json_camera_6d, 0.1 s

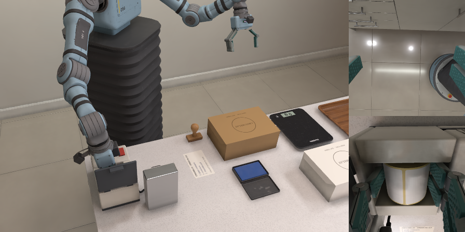R -199 197 1071, 11 75 65, -31 -59 74, 64. L 310 -299 1497, 13 96 26, -93 21 -29, 120. Camera 1780, 0 -78 -62
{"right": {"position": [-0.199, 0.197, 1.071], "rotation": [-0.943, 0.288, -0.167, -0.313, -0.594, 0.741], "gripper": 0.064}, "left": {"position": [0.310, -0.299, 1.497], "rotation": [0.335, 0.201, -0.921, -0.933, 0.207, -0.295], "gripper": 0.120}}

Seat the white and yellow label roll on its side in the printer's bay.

{"right": {"position": [-0.199, 0.197, 1.072], "rotation": [-0.943, 0.288, -0.167, -0.312, -0.591, 0.744], "gripper": 0.054}, "left": {"position": [0.310, -0.299, 1.498], "rotation": [0.335, 0.200, -0.921, -0.933, 0.207, -0.294], "gripper": 0.120}}
